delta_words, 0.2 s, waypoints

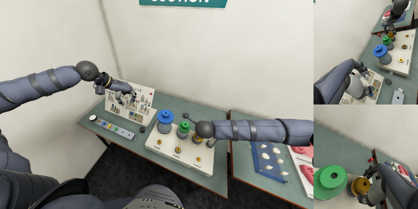R 255 561 291, 0 100 0, 74 0 67, 52, tips 15 13 124, 24 80 125, 6 80 125, -10 40 66, -21 39 60. L -155 391 387, 0 100 0, -88 0 -48, 34, tips 15 -22 125, 24 -71 125, 7 -71 126, -10 -41 65, -21 -39 60. Base. Camera 1471, 0 73 68, 100 0 0

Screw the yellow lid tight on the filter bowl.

R right 0 ccw 24 close 1t499500500i500500500m500500500r500500500l500500500 L right 0 close 1t500500500i500500500m500500500r500500499l500500500 B500500500
